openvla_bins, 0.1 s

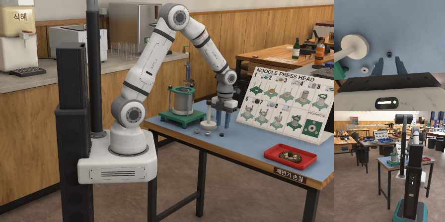R 253 61 1725, -3 95 32, 74 23 -63, 34. Base. Camera 656, 3 -95 -32

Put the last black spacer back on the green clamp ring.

128 130 129 128 128 128 78 128 128 128
